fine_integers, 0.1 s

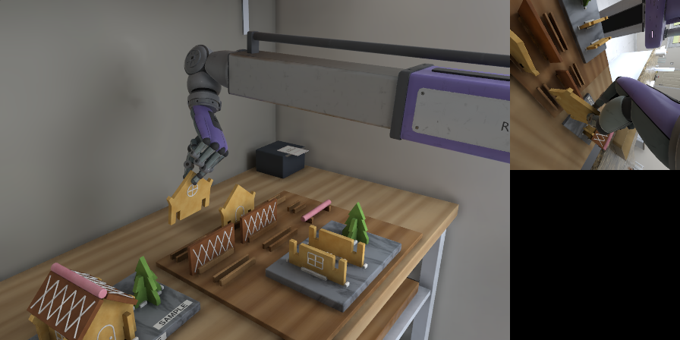R 793 80 189, 27 56 -78, -95 3 -31, 0, tips 15 40 122, 16 59 122, 7 32 70, -8 28 64, -17 31 56. Base. Camera 203 604 506, 59 -72 -37, -78 -63 -2
79256,8037,18878,-18189,16909,2546,0,1494,4005,12155,1616,5928,12171,675,3235,7011,-781,2821,6446,-1679,3075,5608,0,0,0

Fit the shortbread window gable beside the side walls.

78982,8042,19088,-18178,16889,2516,0,1639,5144,11786,1717,5112,11968,671,3207,7048,-794,2822,6345,-1624,3088,5718,-3955,-605,0
